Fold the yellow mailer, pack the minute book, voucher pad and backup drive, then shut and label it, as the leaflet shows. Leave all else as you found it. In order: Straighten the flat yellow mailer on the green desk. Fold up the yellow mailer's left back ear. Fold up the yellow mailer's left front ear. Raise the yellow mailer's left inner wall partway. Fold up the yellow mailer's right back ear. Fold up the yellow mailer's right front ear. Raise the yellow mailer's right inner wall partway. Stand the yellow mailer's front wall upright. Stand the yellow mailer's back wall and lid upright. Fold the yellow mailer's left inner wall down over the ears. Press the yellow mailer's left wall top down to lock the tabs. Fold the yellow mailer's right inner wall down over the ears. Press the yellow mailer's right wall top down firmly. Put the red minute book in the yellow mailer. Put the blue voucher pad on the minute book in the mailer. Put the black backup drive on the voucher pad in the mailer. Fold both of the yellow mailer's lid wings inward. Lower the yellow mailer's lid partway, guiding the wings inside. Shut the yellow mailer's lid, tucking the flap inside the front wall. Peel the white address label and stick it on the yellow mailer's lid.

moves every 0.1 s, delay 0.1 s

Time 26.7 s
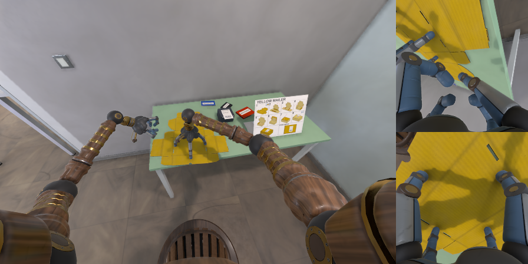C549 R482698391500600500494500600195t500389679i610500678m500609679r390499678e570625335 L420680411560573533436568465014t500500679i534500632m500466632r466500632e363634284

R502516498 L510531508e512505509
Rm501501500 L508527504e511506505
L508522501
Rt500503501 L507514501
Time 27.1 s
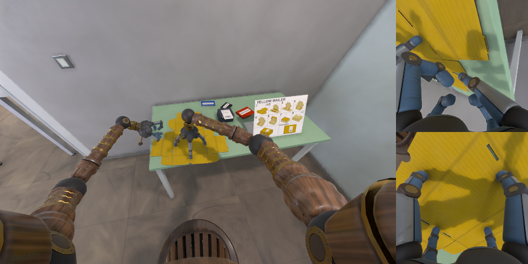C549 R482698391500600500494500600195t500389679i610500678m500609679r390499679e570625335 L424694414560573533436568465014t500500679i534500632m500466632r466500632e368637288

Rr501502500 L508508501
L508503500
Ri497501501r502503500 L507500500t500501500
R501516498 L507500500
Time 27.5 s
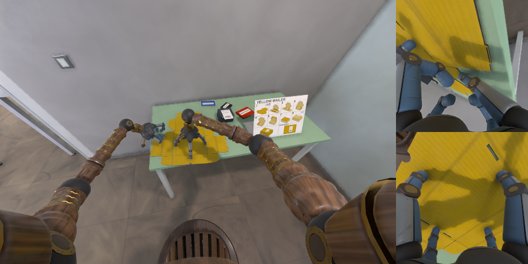C549 R482698391500600500494500600195t500389678i610500678m500610679r390500679e570625335 L426698414560573533436568465015t500500679i534500632m500466632r466500632e370639288

Lt500499499
Rr502502501
Rt500504501
Rt500504501 Lt500497499
Rt500504502m502501500 L507498500
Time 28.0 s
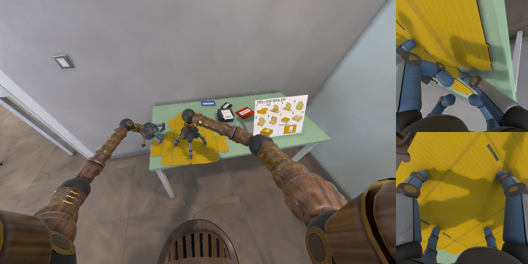C549 R483698391500600500494500600195t500389678i610500678m499610679r390500678e571625335 L426698415559574533435568465016t500502679i534500632m500466632r466500632e370639288

R501516498500500500500 L508495500t500497498
Ri497501502r503502502 L508492499
Rt500505502 L510488499
L513483500t500492496
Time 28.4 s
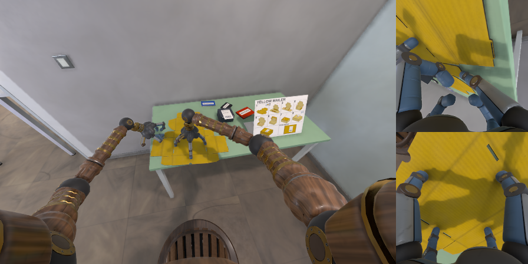C549 R483698391500600500494500600195t500390679i610500679m500610679r390500679e571625335 L427696414559574533435568465019t500504681i534500632m500466632r466500632e370638288

L517481500t500492496
L520483500t500492495e499495506
L520488500t500495497
Rm503499500 L514495500
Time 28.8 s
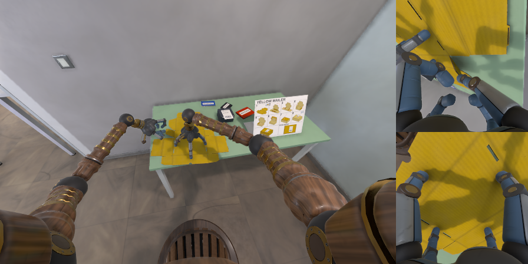C549 R483698392500600500494500600195t500390679i610501679m499611679r389501679e570625335 L431687415559574533435568465007t500493674i534500632m500466632r466500632e368636289

Rr504501501 Lt500504503
Ri496500501m502499501 Lt500507505
Ri496500501m502499501 Lt500508506
Rt500505502 Lt500508505
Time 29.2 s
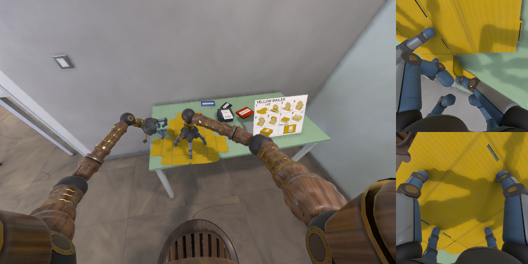C549 R482698391500600500494500600195t500390679i610500679m500611679r389501678e570625335 L433686415560573533436568465005t500491673i534500632m500466632r466500632e368636290

Lt500508505
Rm502498501r504500502 Lt500509505
L501504500t500510506
Rr505500502 L490506499t500511506
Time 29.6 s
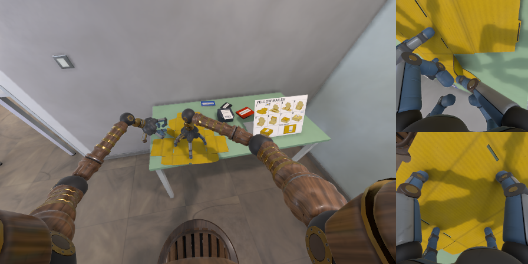C549 R482698392500600500494500600195t500390679i610500679m500611679r390500679e570625335 L432686415560573533436568465006t500492674i534500632m500466632r466500632e368636290

L481511498t500512506
R501516498i496500502 L482519499t500510505
Rt500506502 L489523500t500501500
Rm502498501 L502522501t500496498e506503503
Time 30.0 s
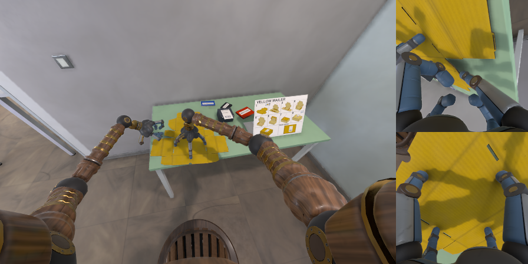C549 R482698391500600500494500600195t500389679i610500679m500610679r390500679e570625335 L425692414560573533436568465020t500506682i534500632m500466632r466500632e368637288

L514515503
Ri495500502 L523504505
L526493505500501501500
L524481504500504501500t500499500
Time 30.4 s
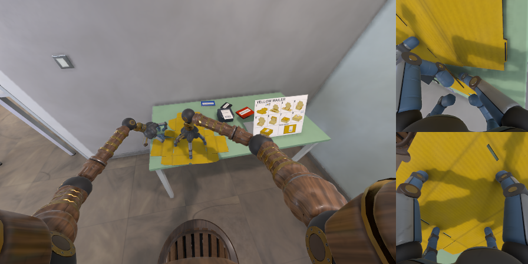C549 R482698391500600500494500600195t500389679i610500679m500610679r390500679e570625335 L432697416560573533436568465015t500501679i534500632m500466632r466500632e371638290

Rm502497501r506500502 L522475503500507500500
Rt500507503 L525478504500511500500
Rt500507502i495500501 L530485504500514500500t500499499e510483529
L533493504500515500500t500498498e514484530
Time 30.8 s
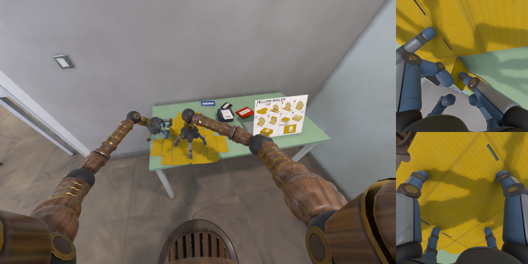C549 R482698391500600500494500600195t500389679i610500679m500610679r390500679e570625335 L442688417563574525431568474016t500502680i534500632m500466632r466500632e373634297

L533502503500514500500t500499499e520488528
Rt500508503i494501502 L531512503500511500500t500498499e524494524
L527518503500508500500e524498519
L520519502e519502512
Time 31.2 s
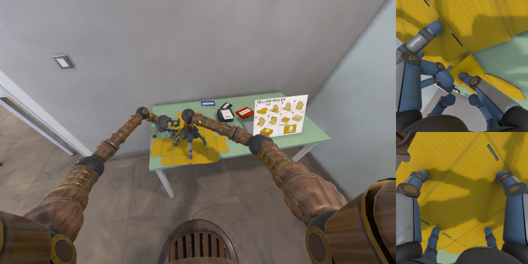C549 R482698391500600500494500600195t500389678i610500678m500610679r390500679e570625335 L456691418567574512427568487014t500500679i534500632m500466632r466500632e380629308

L512516501e512503506
Ri494501503 L505509500
Rt500508503r507501503
Rt500509503m502496502 L500500500500500500500
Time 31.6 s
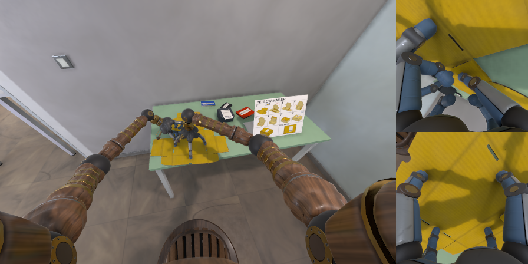C549 R482698391500600500494500600195t500390679i610500679m500610678r390500679e570625335 L460696418567574511427568489013t500499678i534500632m500466632r466500632e386630311

hold
Lt500502501
hold
Rm502495502
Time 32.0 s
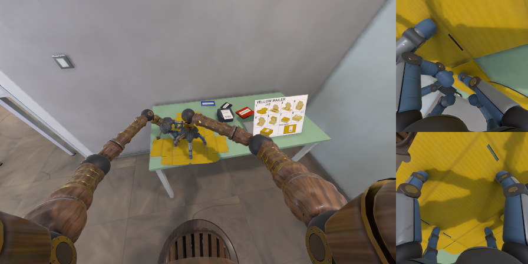C549 R482698391500600500494500600195t500390679i610500679m500611679r390500679e570625335 L460696418567573511427568489013t500499678i534500632m500466632r466500632e386630311

Ri493500502r507500502 L500501500
L500501501
Lt500502501
hold
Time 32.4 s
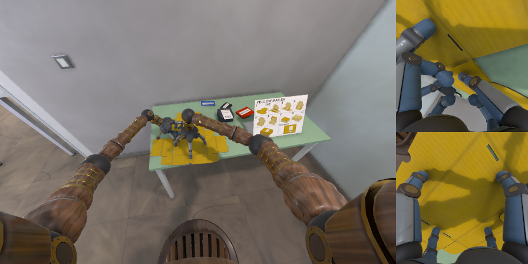C549 R482698391500600500494500600195t500390679i610500679m500611679r390500679e570625335 L460696419567573511427568489014t500500678i534500632m500466632r466500632e386630311

Rm502494502
Rt500509503
Ri493500503 L499494499
Rr508500503 L496485499
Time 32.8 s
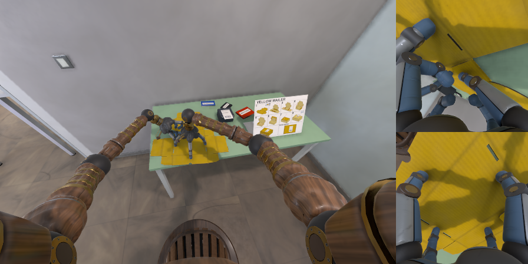C549 R482698391500600500494500600195t500390679i610500679m500611679r390500678e570625335 L460696419567573511427568489015t500501679i534500632m500466632r466500632e386630311

Rm502494502 L491472500
L487461499
L479460498t500499500e481485499
Rt500510503m502493502 L471468498e481485498
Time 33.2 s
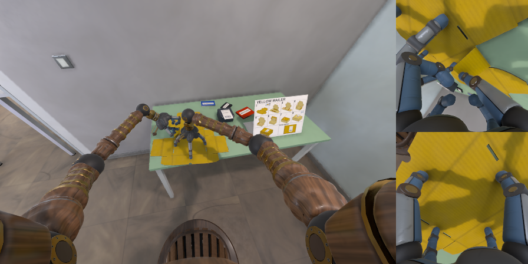C549 R482698391500600500494500600195t500390679i610500679m500610679r390500678e570625335 L455682418567574511427568489015t500501679i534500632m500466632r466500632e381627310

L462478497e482489495
L456487494e483493491
L459495485e481500483
L469499474500499500500e480508474
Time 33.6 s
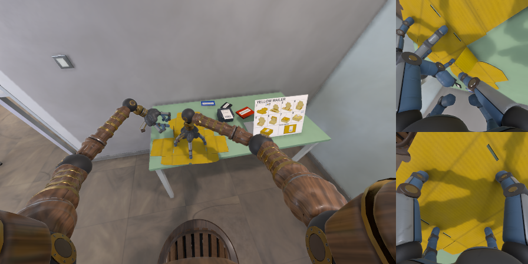C549 R482698391500600500494500600195t500390679i610500679m500610678r390500678e570625335 L438674416567574511427568489014t500500679i534500632m500466632r466500632e372622307

Rr508500504 L482503462e481517464
Rm502493503 L490506453499498500500e483522456
L494508449499498500500e486525452
Rr509500503 L495508448499498500500e489524451
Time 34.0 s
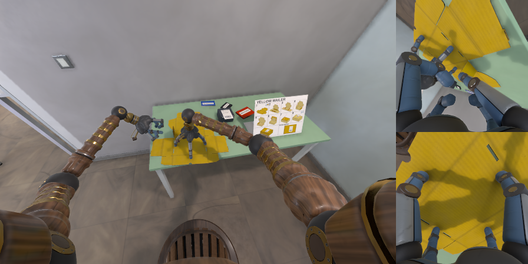C549 R482698391500600500494500600195t500391679i610500679m500610679r390500679e570625335 L430675398566574513428568487014t500500679i534500632m500466632r466500632e363630290

L496508448e492523450
L495508447499499499500e496521450
L495508448499499499500e499520449
L495508450499499500500e501517451
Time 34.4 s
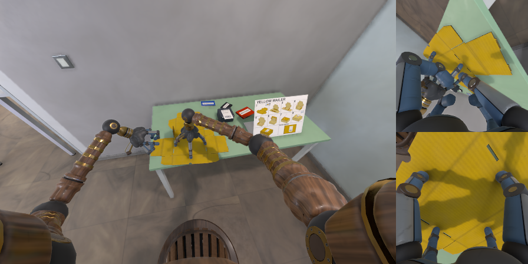C549 R482698391500600500494500600195t500391679i610500679m500610679r390500679e570625335 L427678376566573516428568484014t500500679i534500632m500466632r466500632e359640267

L497507459499499500500
Rm501493503 L498505471
L499503484
Rr509500503
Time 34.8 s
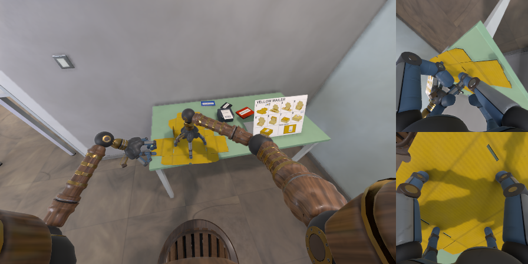C549 R482698392500600500494500600195t500391679i610500679m500610679r390500679e570625336 L425681360566573518429568483014t500500679i534500632m500466632r466500632e360647248

Rt500508503r509500503
Rr509500502
hold
L503510500
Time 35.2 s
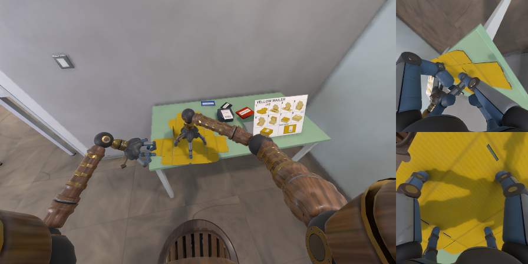C549 R482698392500600500494500600195t500390679i610500679m500610679r390500679e570625335 L425681360566573517429568483014t500500679i534500632m500466632r466500632e360647247

R501517498i493500502 L505523501
L506529501
L506527501
L506524501
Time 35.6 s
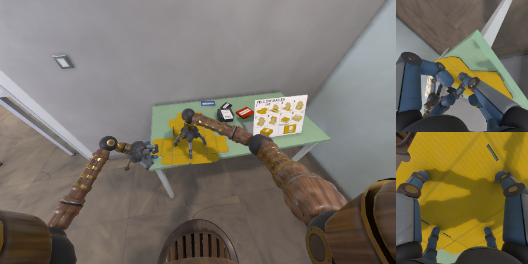C549 R482698392500600500494500600195t500390679i609500679m500610679r391500679e570625336 L427690360566573516429568483014t500500679i534500632m500466632r466500632e363650247

Rr508501503 L506521501e505504500
Rm501494502 L507514501
Rr507501503 L507508500
L507503500
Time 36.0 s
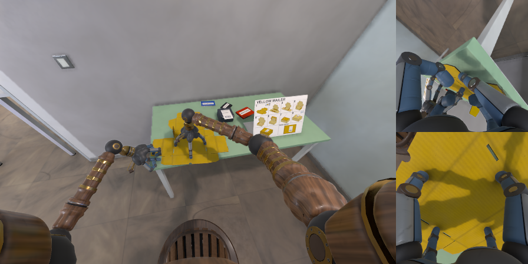C549 R482698392500600500494500600195t500390679i609500679m500610679r391500679e570625336 L429698360566573516429568483014t500500679i534500632m500466632r466500632e366652246

L507500501t500501500
Ri494501503 L507500501
hold
Lt500499499
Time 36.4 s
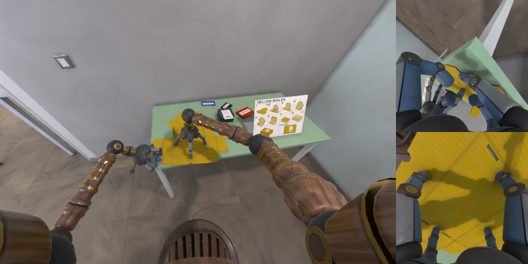C549 R483698392500600500494500600195t500390679i609500679m500610679r391499679e570625336 L430698361566574517428568483016t500502680i534500632m500466632r466500632e367653247

Rt500509502m502494502 Lt500498499
hold
Ri494501502r507502503 L506500500t500497499
L506497500
L507493500t500496498
Rt500507503r506502503 L508489500t500496497
